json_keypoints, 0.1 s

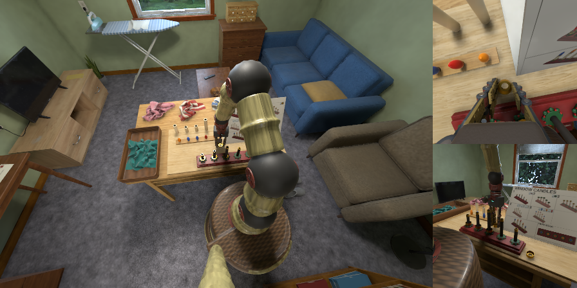R 498 -106 55, 0 0 -100, -50 -87 0, 34. Camera 40 159 925, 46 -24 -86, -45 -89 0
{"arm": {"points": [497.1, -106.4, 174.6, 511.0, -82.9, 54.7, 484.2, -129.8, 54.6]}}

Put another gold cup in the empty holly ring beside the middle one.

{"arm": {"points": [476.7, -117.6, 213.2, 487.5, -98.1, 93.2, 466.5, -137.1, 93.1]}}
